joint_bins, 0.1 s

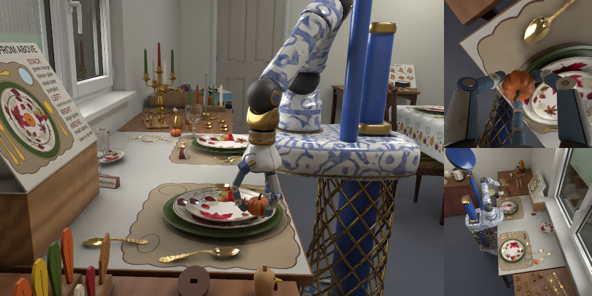R joints -96 48 -37 100 -140 -45 -82, 228 452 99, 0 1 -100, 52 -85 -1, 50, tips 0 -32 146, 29 17 146, -29 17 146. Torso joints 556. Base. Camera 319 1305 457, 0 -97 -25, -100 0 2

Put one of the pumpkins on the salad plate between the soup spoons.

130 123 124 140 130 133 131 63 128 128 128 128 128 128 128 128 128 128 128 128 128
